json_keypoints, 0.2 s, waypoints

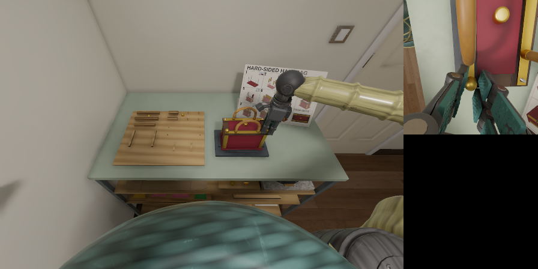R 550 -387 169, 1 0 -100, 88 -47 1, 18. Base. Head -10 51. Camera 125 -14 722, 62 -11 -78, -17 -99 0
{"arm": {"points": [549.3, -387.5, 288.8, 533.6, -378.2, 168.6, 567.3, -396.4, 168.9]}, "base": [0.0, 0.0, 0.000], "head": [-0.173, 0.889]}

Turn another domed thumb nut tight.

{"arm": {"points": [549.3, -388.3, 291.5, 533.6, -378.9, 171.4, 567.2, -397.2, 171.7]}, "base": [0.1, 0.1, 0.000]}
